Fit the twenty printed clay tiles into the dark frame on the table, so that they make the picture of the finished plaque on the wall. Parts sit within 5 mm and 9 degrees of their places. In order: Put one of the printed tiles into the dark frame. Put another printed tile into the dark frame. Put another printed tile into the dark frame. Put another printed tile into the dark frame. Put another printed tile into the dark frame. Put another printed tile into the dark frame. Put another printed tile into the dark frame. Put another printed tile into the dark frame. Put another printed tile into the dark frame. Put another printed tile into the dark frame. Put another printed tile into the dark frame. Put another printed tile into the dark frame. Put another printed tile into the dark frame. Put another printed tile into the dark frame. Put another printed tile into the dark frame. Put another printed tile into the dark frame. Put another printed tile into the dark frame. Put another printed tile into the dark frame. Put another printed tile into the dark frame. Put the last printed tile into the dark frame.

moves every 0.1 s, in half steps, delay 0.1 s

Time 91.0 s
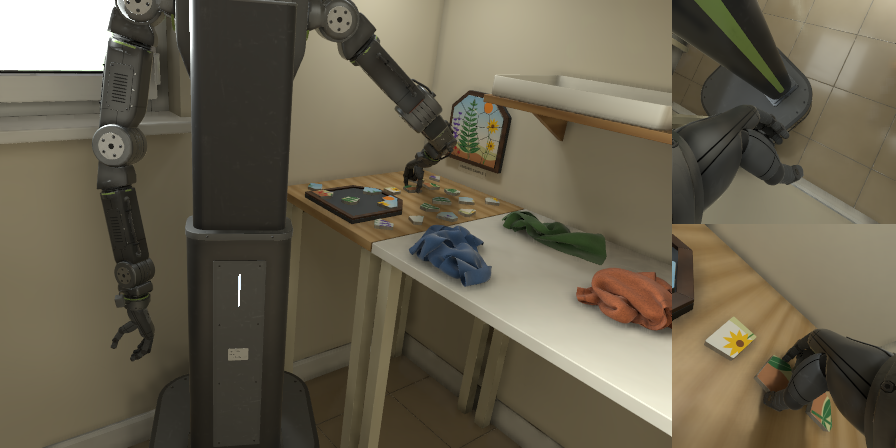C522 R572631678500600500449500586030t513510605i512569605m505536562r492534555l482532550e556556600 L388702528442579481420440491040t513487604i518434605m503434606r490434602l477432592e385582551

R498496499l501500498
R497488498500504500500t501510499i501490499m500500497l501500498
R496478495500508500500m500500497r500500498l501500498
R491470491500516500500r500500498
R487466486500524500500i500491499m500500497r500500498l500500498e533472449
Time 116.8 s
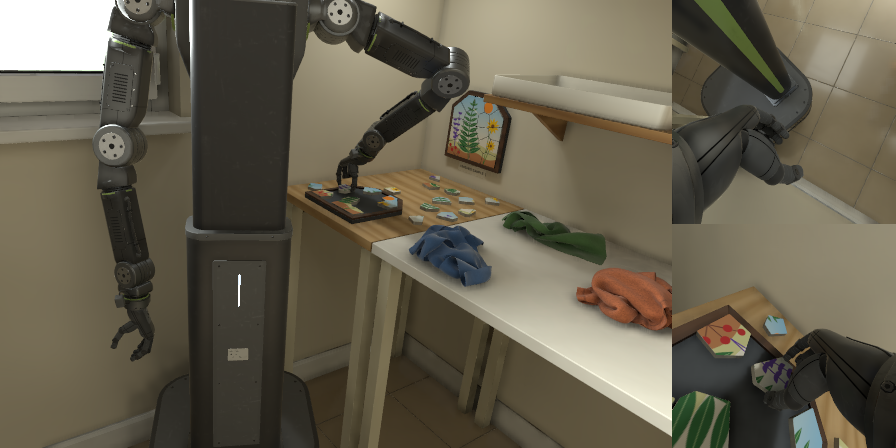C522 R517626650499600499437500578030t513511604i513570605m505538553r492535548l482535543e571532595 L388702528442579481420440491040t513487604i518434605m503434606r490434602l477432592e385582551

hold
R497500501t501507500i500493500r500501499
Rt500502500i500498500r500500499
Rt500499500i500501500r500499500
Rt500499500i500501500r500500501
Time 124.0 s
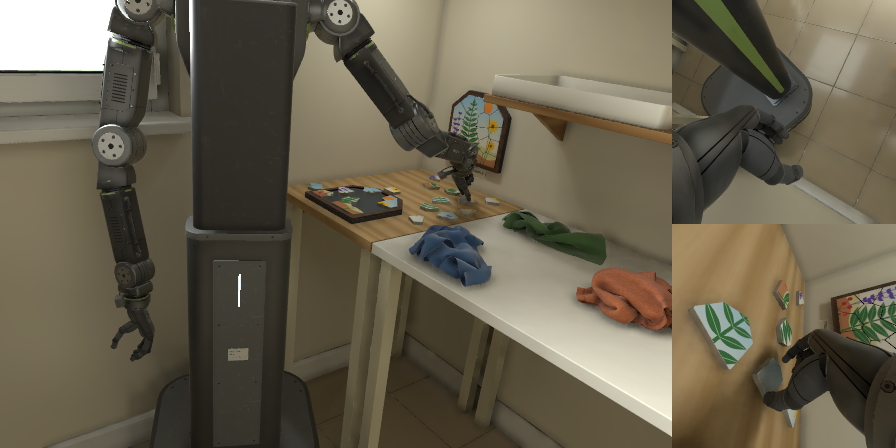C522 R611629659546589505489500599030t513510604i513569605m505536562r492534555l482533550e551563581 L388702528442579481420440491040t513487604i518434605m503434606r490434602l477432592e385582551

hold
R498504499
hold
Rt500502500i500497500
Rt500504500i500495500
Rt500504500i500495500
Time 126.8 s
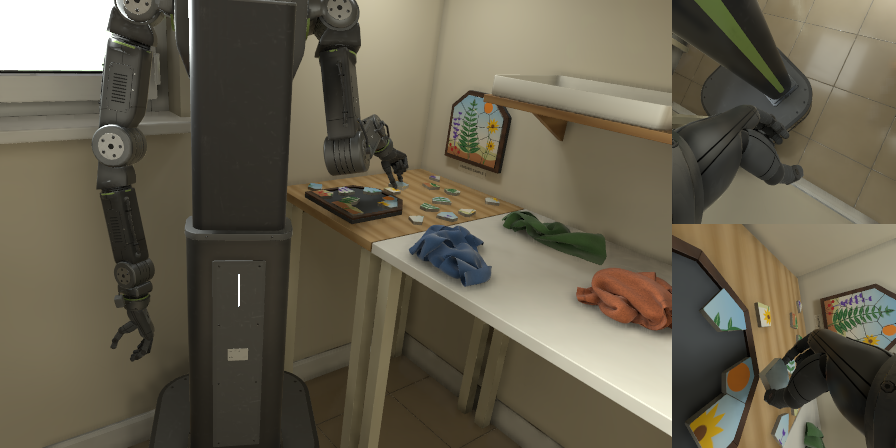C522 R554617640542589481542500591026t513512605i513565605m505538553r491535547l482535542e511577553 L388702528443580481420440491040t513487604i518434605m503434606r490434602l477432592e385582551

R429532479500528500500e470504501
R453532485499520502500e487504502
R474522493e498502503
hold
hold
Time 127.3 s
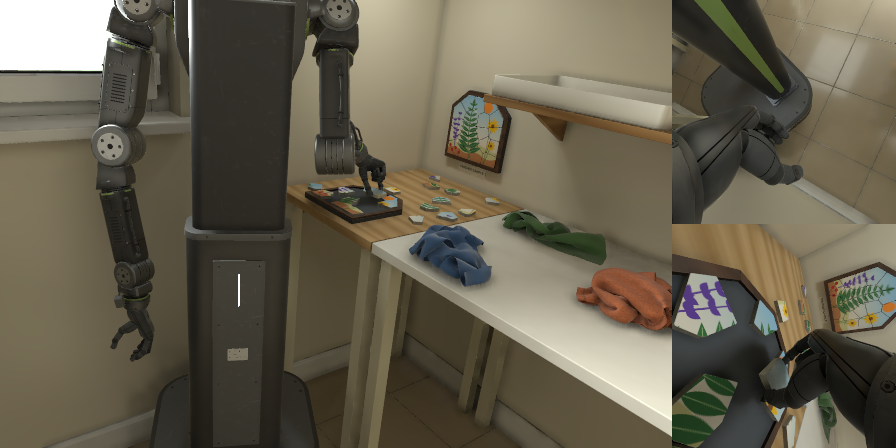C522 R538623634536589472562500578026t513512605i513565605m505538553r491535547l482535542e506577553 L388702528443580481420440491040t513487604i518434605m503434606r490434602l477432592e384582551

hold
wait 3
R502502501
hold
hold
hold
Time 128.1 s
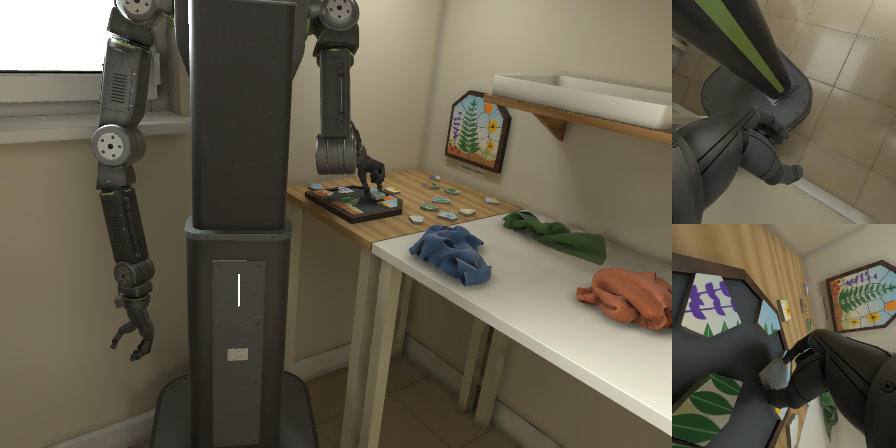C522 R538624634536589471562500578026t513512605i513565605m505538553r491535547l482535542e506577553 L388702528443580481420440491040t513487604i518434605m503434606r490434602l477432592e385582551

R500504500499500497500
R497508501
R497512501
R498514499498500499500
R500512500
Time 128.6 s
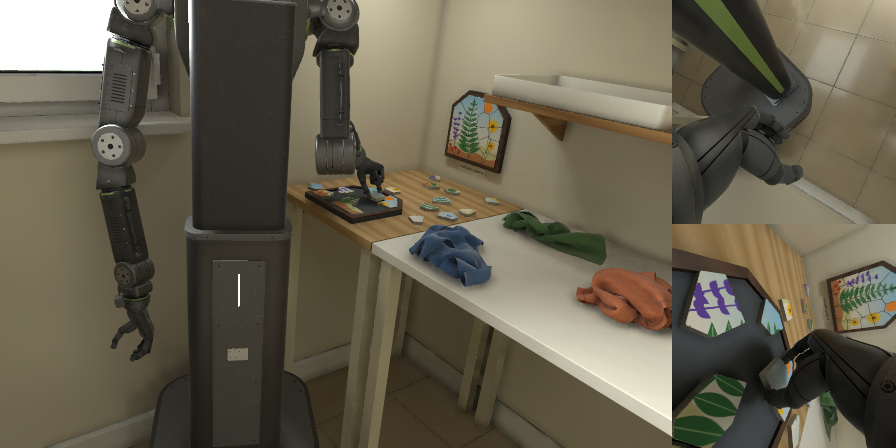C522 R538625634537588471562500578026t513512605i513565605m505538553r491535547l482535542e506578553 L388702528443580481420440491040t513487604i518434605m503434606r490434602l477432592e385582551

R502510501
R502510501
R502510501
R500508500
R500506500t500507499i501493499r500501500
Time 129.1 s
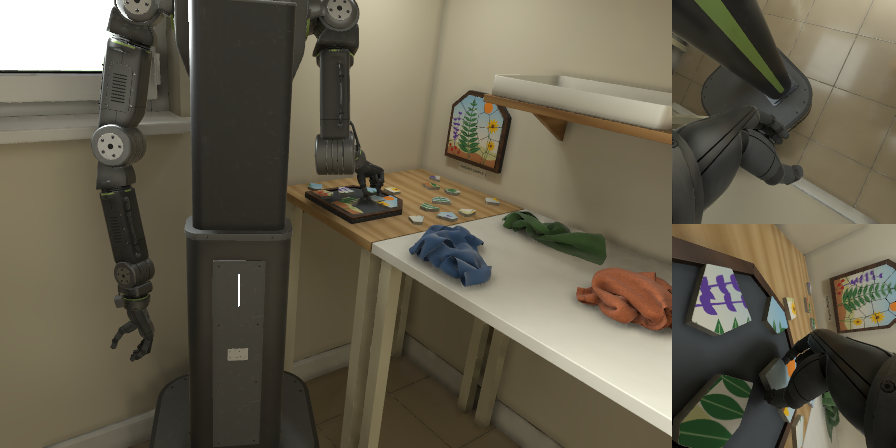C522 R538628634537588471562500578026t513512605i513565605m505538553r491535547l482535542e505578554 L388702528443580481420440491040t513487604i518434605m503434606r490434602l477432592e385582551

Rt500502500i500498500r500501500
Rt500499500i500501500r500499500
Rt500499500i500501500r500499500
Rt500498500i500502500
hold
R500498500
R503486499i500501500m500499504r500500501l500499502
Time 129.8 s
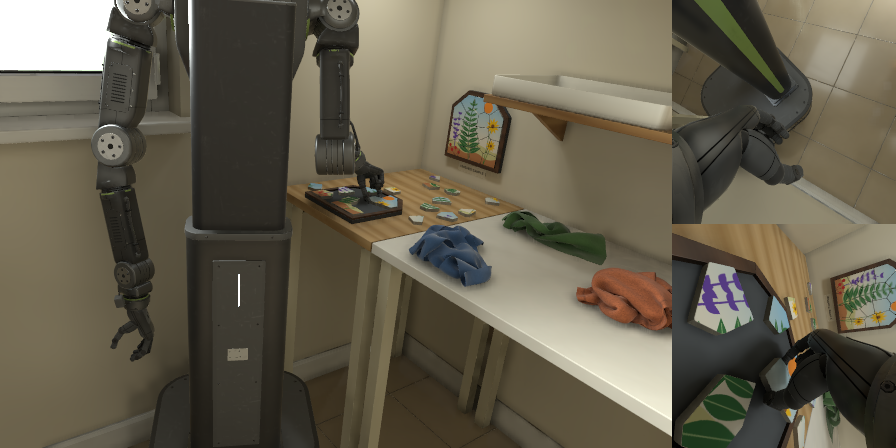C522 R538628634537588471562500578030t513510605i513568606m505538553r491535547l482535542e505578554 L388702528443580481420440491040t513487604i518434605m503434606r490434602l477432592e385582551

R509470500503500502500m500498506r500499505l500498504
R528454499509502509500t500501500m500499506r500499504l500499503
R548446499515504518500t500503500i500498500m500500506r500499507l501499506
R574450498521504528500t500505500i500495500r500500504l501500504e565478474
R592460499527504533500t500502500i500498500r500500503e600462468
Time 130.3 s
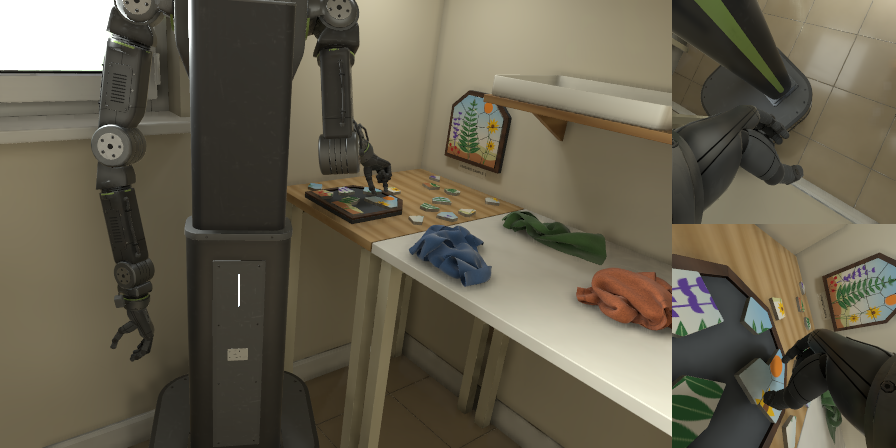C522 R543621634530592475563500577028t513511605i513567606m505537561r492533554l482533548e508577552 L388702528443580481420440491040t513487604i518434605m503434606r490434602l477432592e385582551

R601474499531504535500m500500501r500500501l500500501e615450466
R606486499532506536500e603448468
R606496499533506539500
R603504500534506537500
R597512499533506535500
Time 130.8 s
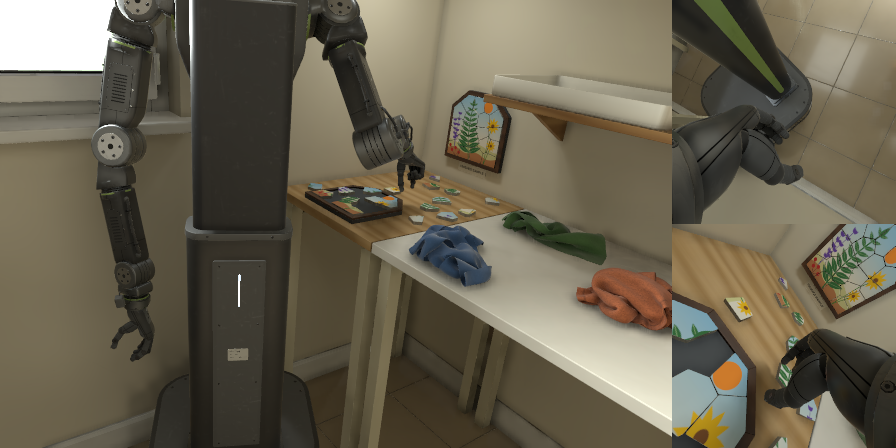C522 R561618634507599493566500576026t513513605i513566606m505537562r492534555l482533550e528568546 L388702528442579481420440491040t513487604i518434605m503434606r490434602l477432592e384582551

R588520498529506530500
R570526498523506524500
R551526499516506516500
R528520499510504508500
R512510500505502503500
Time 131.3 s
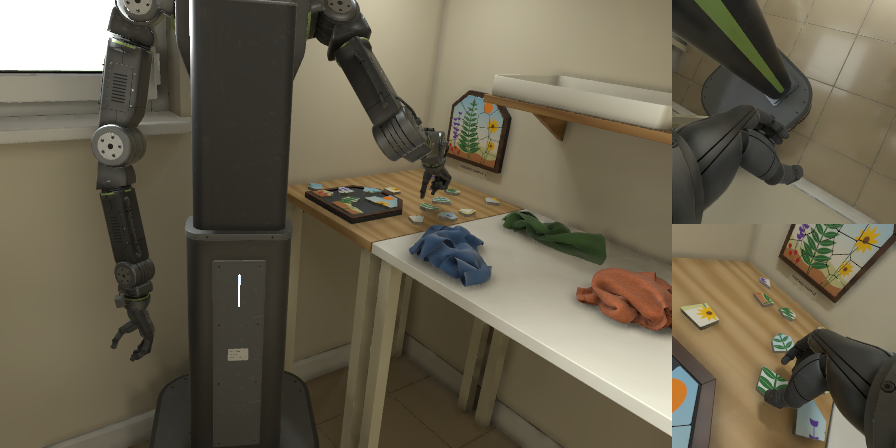C522 R578622635486598513569500573026t513512605i513566606m505537562r492534555l482533550e539561545 L388702528442579481420440491040t513487604i518434605m503434606r490434602l477432592e384582551

hold
hold
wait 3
R497500501
R495500502
hold
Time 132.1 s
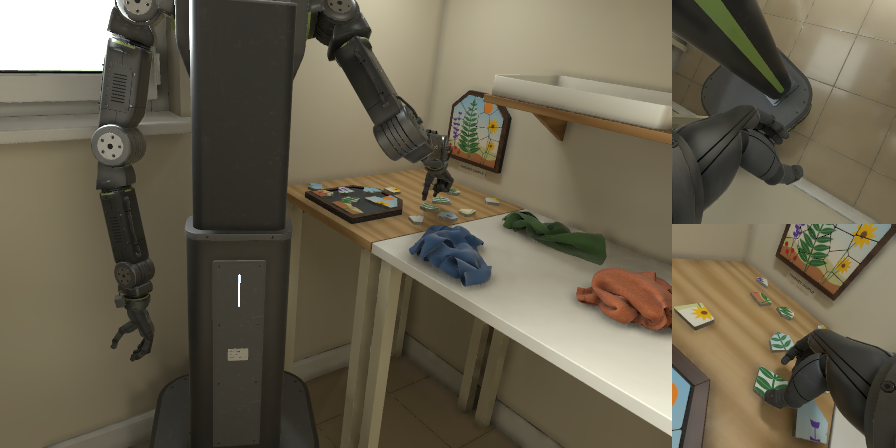C522 R579623635485598515569500572026t513512605i513566606m505537562r492534555l482533550e539561546 L388702528442579481420440491040t513487604i518434605m503434606r490434602l477432592e384582551

hold
hold
hold
R500512500
R501526498
R499536497
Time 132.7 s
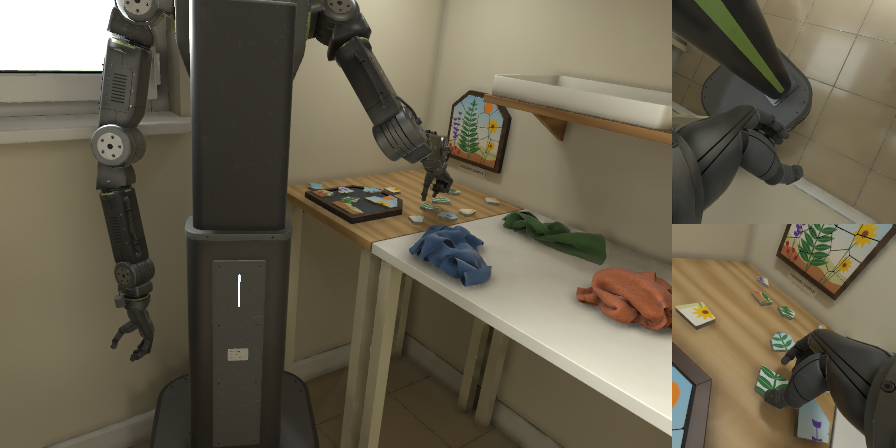C522 R579624635485598515569500572026t513512605i513566606m505537562r492534555l482533550e539561546 L388702528442580481420440491040t513487604i518434605m503434606r490434602l477432592e384582551

R498538499497500501500
R497530501
R499522502
hold
hold
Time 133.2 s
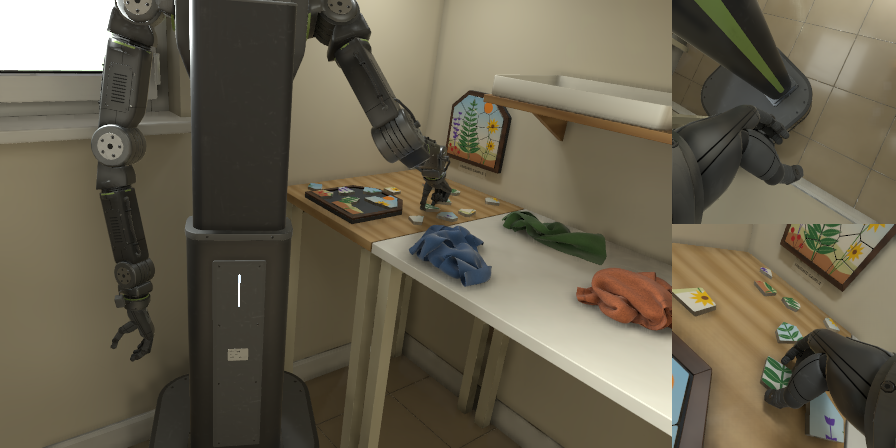C522 R579631635484598514569501572026t513512605i513566606m505537562r492534555l482533550e538563548 L388702528442580481420440491040t513487604i518434605m503434606r490434602l477432592e384582551

hold
R498500499t500503500i500496500
Rt500505500i500494500
Ri500494500
Rt500502499i500497499
Rt500506499i501493499m500500499r500500499l500500499
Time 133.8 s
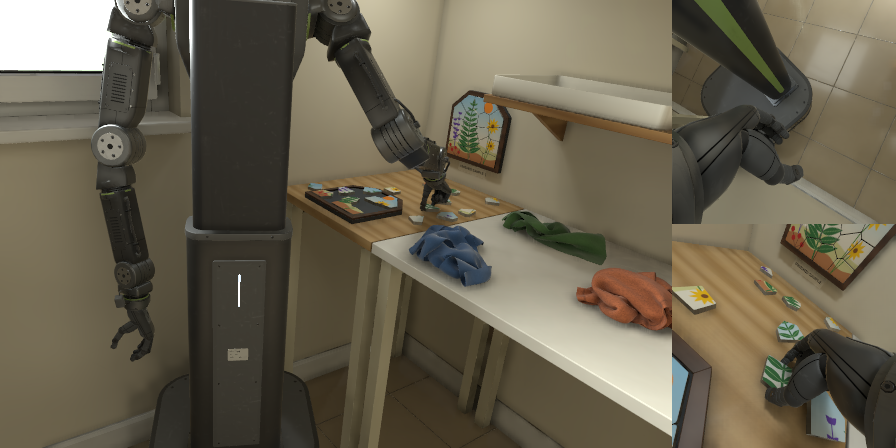C522 R579631634485598514569501572022t513515605i512563606m505537562r492534555l482533550e538563548 L388702528442580481420440491040t513487604i518434605m503434606r490434602l477432592e384582551

Rt500510498i501490498m500500497r500500497l501500498
R499498502
R497488501m500500497r500500498l501500498
R493476501501502498500t501510499m500500497r500500498l501500498
R480458503500510500500r500500498
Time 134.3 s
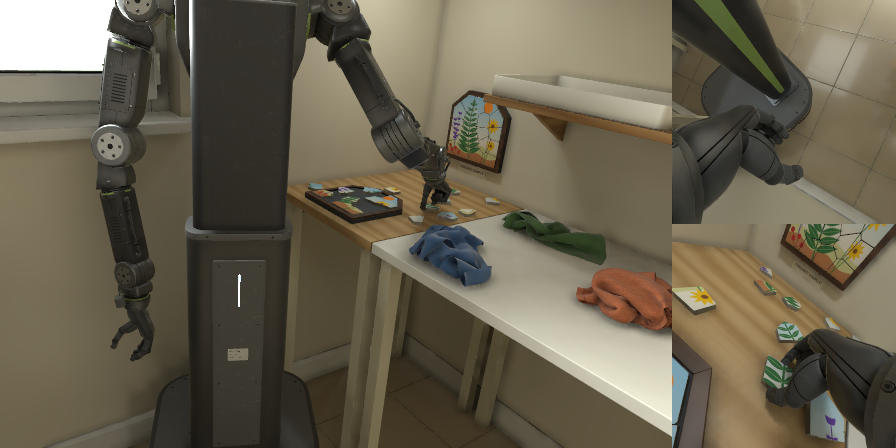C522 R579631634485598514569501572021t512515604i512562605m505537559r492534552l483533548e538563548 L388702528442579481420440491040t513487604i518434605m503434606r490434602l477432592e384582551

R464444503500518500500m500500497r500500498l500500498
R438438504500530500500
R415442505500538500500m500500498r500500498l500500498e421532486
R392452509500542500500m500500498r500501498e427524487
R378464510500540500500e442514489
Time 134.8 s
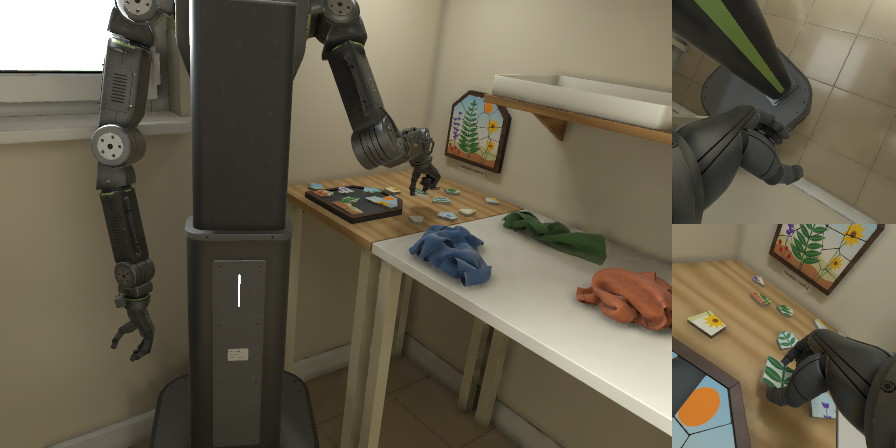C522 R570621635487598516579501562021t512515605i512562605m505537555r492533550l482533545e528568545 L388702528442579481420440491040t513487604i518434605m503434606r490434602l477432592e384582551

R370476512500532500500e459508491
R367488513500522500500m500501499r500501499l500501499e479504493
R365500512e499500497
R366512510e511498504
R376522509e519500511
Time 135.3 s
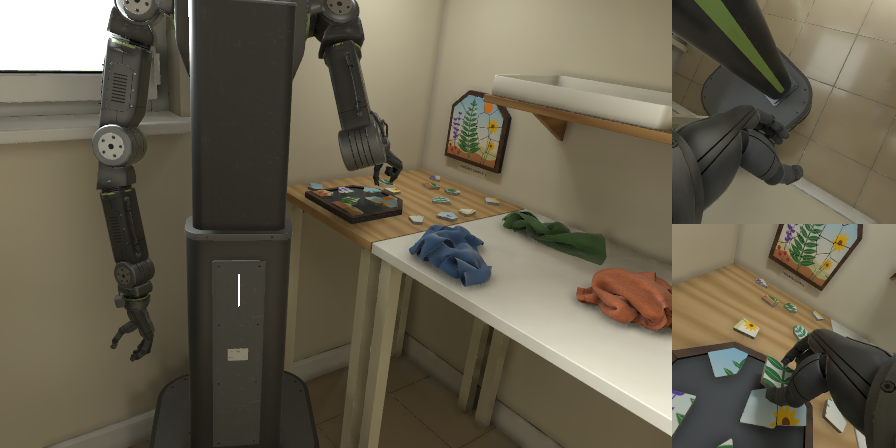C522 R541616638491598518590500543022t513515605i512562605m505538553r492535548l482534543e519570544 L388702528443580481420440491040t513487604i518434605m503434606r490434602l477432592e385582551

R393530507r499501499l500501500e507508516
R422536505e492512514
R448536503e485512510
R471526502e488506505
Re495502502
